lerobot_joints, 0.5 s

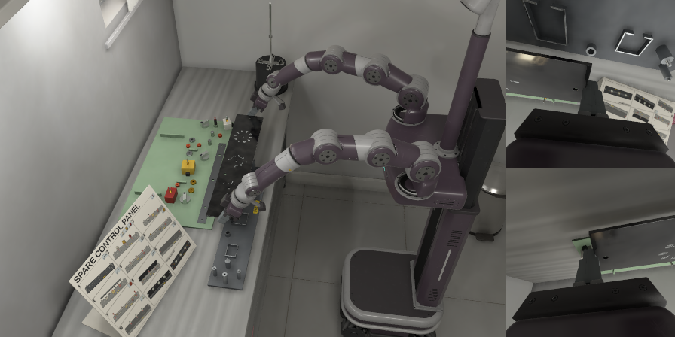R joints 14 65 10 54 16 22 -26, 702 -320 928, 51 -2 -86, 2 100 -1, 0. L joints 11 66 5 59 16 19 -24, 706 292 929, 52 1 -86, 0 100 1, 0. Torso joints 765. Base. Camera 370 1433 2309, 13 -71 -69, -99 -16 -3
{"right_j1.pos": 13.6, "right_j2.pos": 64.6, "right_j3.pos": 10.2, "right_j4.pos": 53.6, "right_j5.pos": 16.0, "right_j6.pos": 21.9, "right_j7.pos": -26.0, "right_grip.pos": 0, "left_j1.pos": 10.8, "left_j2.pos": 66.1, "left_j3.pos": 5.1, "left_j4.pos": 59.1, "left_j5.pos": 15.6, "left_j6.pos": 19.3, "left_j7.pos": -24.4, "left_grip.pos": 0, "t1.pos": 765.1, "forward.pos": 0.0, "left.pos": 0.0, "turn_left.pos": 0.0}

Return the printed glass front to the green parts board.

{"right_j1.pos": 13.3, "right_j2.pos": 64.0, "right_j3.pos": 10.6, "right_j4.pos": 53.9, "right_j5.pos": 18.0, "right_j6.pos": 22.1, "right_j7.pos": -27.5, "right_grip.pos": 0, "left_j1.pos": 10.5, "left_j2.pos": 65.6, "left_j3.pos": 5.3, "left_j4.pos": 59.3, "left_j5.pos": 17.7, "left_j6.pos": 19.6, "left_j7.pos": -26.1, "left_grip.pos": 0, "t1.pos": 765.4, "forward.pos": 3.7, "left.pos": -15.3, "turn_left.pos": -0.1}
